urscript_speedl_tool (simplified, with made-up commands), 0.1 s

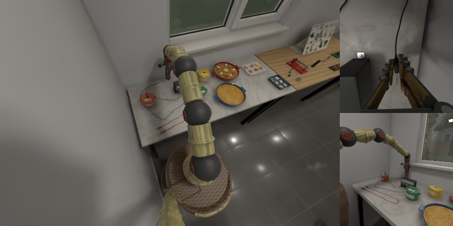R -12 798 857, -2 100 6, -43 -7 90, 10. Camera 887, 0 87 50, 100 0 0

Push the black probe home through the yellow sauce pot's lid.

speedl(in_tool([-0.038, -0.006, -0.049, -0.18, 0.00, 0.09]), a=5)
rq_move(254)
